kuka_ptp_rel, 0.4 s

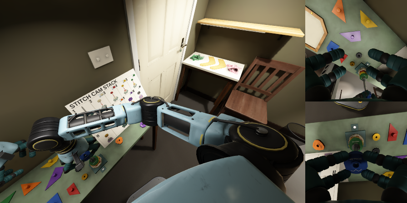R joints 69 -10 -79 80 66 -100 -19, 372 137 130, 0 0 -100, -26 97 0, 20, tips 19 -18 107, 19 18 107, -19 17 108, -19 -17 108. L joints 118 69 -123 111 -83 80 6, 441 321 174, 0 0 -100, 85 -53 0, 36, tips 19 26 111, 19 -26 110, -19 -26 110, -19 26 111. Torso joints 732. Base. Camera 122 -39 612, 58 -35 -74, -52 -85 0

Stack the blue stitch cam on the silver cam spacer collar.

R: PTP_REL {A1 -1.16, A2 0.14, A3 -1.55, A4 -0.96, A5 -0.86, A6 1.86, A7 -2.81}
R: GRIP(4.9)
L: GRIP(35.6)
